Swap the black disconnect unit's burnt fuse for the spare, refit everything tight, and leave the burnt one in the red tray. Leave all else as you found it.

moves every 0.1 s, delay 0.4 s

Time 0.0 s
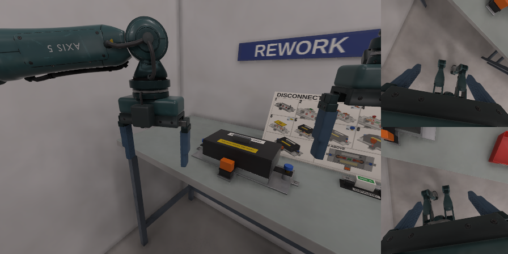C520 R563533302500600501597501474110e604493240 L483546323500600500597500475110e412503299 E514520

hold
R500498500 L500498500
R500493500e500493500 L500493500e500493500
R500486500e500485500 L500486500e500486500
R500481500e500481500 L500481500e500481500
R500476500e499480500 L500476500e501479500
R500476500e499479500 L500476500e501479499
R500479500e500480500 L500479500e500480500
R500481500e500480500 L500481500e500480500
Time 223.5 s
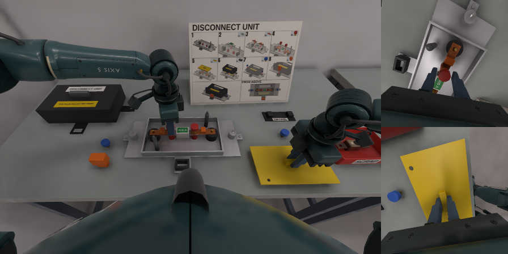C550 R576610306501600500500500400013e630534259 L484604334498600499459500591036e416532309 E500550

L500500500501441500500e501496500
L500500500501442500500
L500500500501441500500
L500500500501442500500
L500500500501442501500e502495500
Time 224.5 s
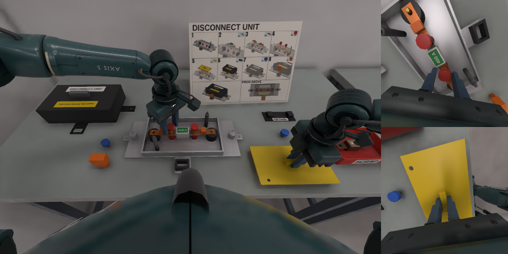C550 R576610306501600500500500400013e630534259 L484604334498600499443499418036e416529309 E500550

hold
hold
L500500500500505500500
L500500500500525500500
L500501500499547500500
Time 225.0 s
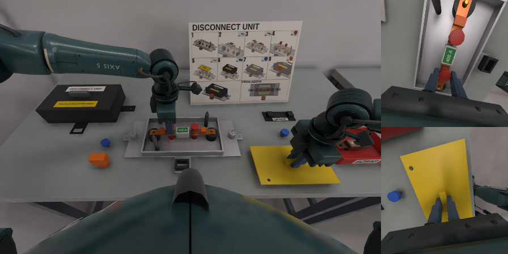C550 R576610306500600500500500400013e630534259 L484604334498600499506499400027e417528309 E500550

L500501500499556500500e500501500
L500501500498558500500
L500501499498559500500
L500501499498558500500
L500501499498558501500
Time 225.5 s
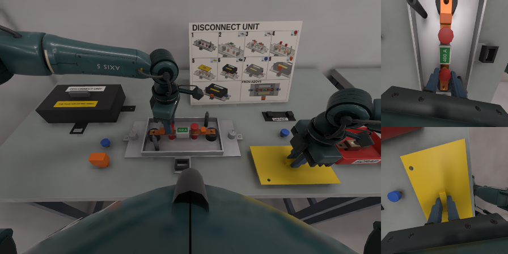C550 R576610306501600500500500400013e630534259 L484604334498600500459499409026e416529309 E500550

L500501499498558501500
L500501499498559501500e500500500
L499501499498559501500
L499501499498558501500
L499501499498559501500
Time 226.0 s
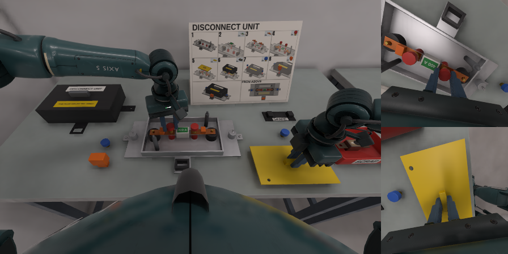C550 R576610306500600500500500400013e630534259 L484604334499600500401499484026e416531309 E500550

L499501499498559501500
L499501499498558500500
L499501499498559500500e500500500
L499501499498559500500
L499501500498559500500
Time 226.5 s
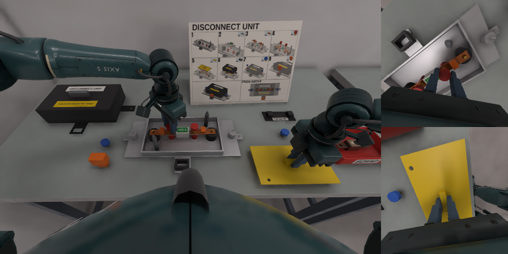C550 R576610306500600500500500400013e630534259 L484604334499600500443500582026e415532309 E500550

L499501500497559501500
L499501500497558501500
L499500500498559501500
L499500500498559501500e500500500
L499500500498556501500
